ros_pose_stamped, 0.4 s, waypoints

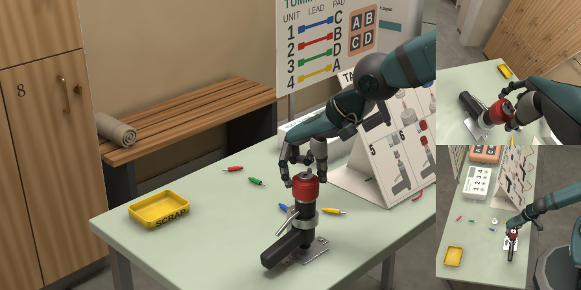R 472 164 159, 0 0 -100, 94 34 0, 15, tips -7 26 124, 37 69 125, 6 43 70. Camera -244 815 704, 75 -49 -44, -57 -82 -5
pose: {position: {x: 0.4717, y: 0.1637, z: 0.1585}, orientation: {x: 0.575, y: 0.818, z: 0.000, w: 0.000}}
gripper: {position: 0.0148}
thumb: {thumb_x: -0.0070, thumb_y: 0.0263, thumb_z: 0.1241}
index: {index_x: 0.0370, index_y: 0.0691, index_z: 0.1254}
middle: {middle_x: 0.0063, middle_y: 0.0432, middle_z: 0.0703}

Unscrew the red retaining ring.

pose: {position: {x: 0.4716, y: 0.1639, z: 0.1580}, orientation: {x: 0.577, y: 0.817, z: 0.001, w: 0.002}}
gripper: {position: 0.0315}
thumb: {thumb_x: 0.0140, thumb_y: 0.0149, thumb_z: 0.1246}
index: {index_x: 0.0159, index_y: 0.0806, index_z: 0.1255}
middle: {middle_x: 0.0063, middle_y: 0.0432, middle_z: 0.0697}
